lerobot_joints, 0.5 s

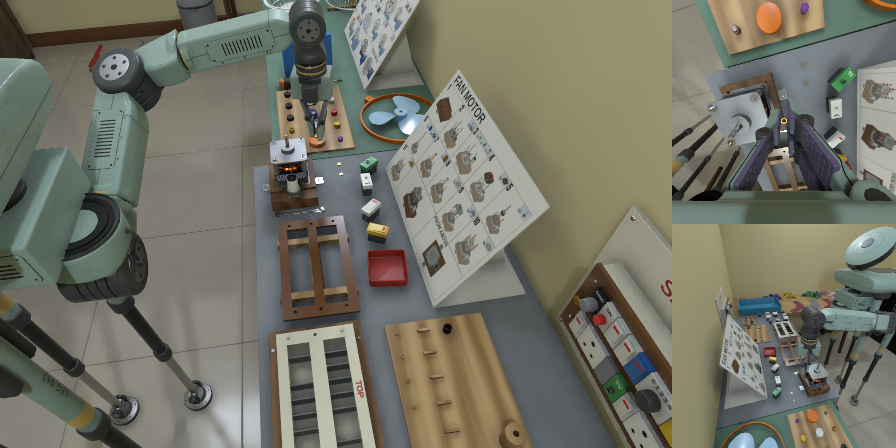R joints -90 112 81 88 68 99 -78, 617 354 156, 0 0 -100, 97 -24 0, 7. Torso joints 553. Base. Camera 571 -477 770, 6 66 -75, 99 -14 -4
{"j1.pos": -89.8, "j2.pos": 112.0, "j3.pos": 80.9, "j4.pos": 88.0, "j5.pos": 68.1, "j6.pos": 99.0, "j7.pos": -77.9, "grip.pos": 6, "t1.pos": 553.0, "forward.pos": 0.0, "left.pos": 0.0, "turn_left.pos": 0.0}

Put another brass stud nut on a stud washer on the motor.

{"j1.pos": -96.0, "j2.pos": 112.6, "j3.pos": 78.9, "j4.pos": 89.3, "j5.pos": 67.0, "j6.pos": 100.6, "j7.pos": -136.0, "grip.pos": 4, "t1.pos": 553.3, "forward.pos": 0.0, "left.pos": 0.0, "turn_left.pos": 0.0}
